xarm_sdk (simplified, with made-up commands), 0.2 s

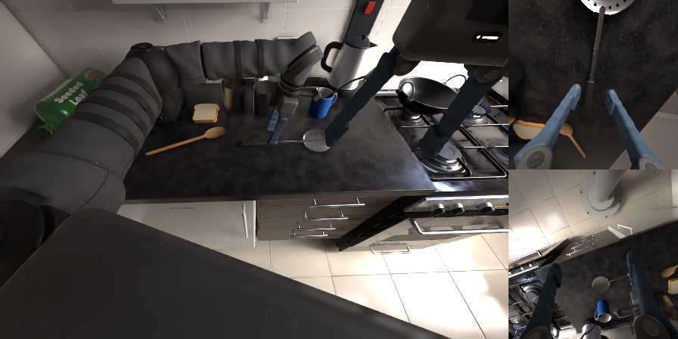R 327 -94 1218, 0 0 -100, -16 99 0, 124. L 544 111 971, -7 19 -98, -93 -35 0, 49. Camera 88 22 1416, 54 18 -82, 32 -95 0
right.set_servo_cartesian([327.1, -94.1, 1218.4, -180.0, 0.0, -170.7])
right.set_gripper_position(850)
left.set_servo_cartesian([544.1, 110.8, 971.3, -179.9, 11.9, -69.2])
left.set_gripper_position(333)

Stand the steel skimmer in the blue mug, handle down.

right.set_servo_cartesian([327.0, -94.0, 1218.4, -180.0, 0.0, -170.7])
left.set_servo_cartesian([544.9, 111.2, 968.1, -179.9, 12.0, -69.0])
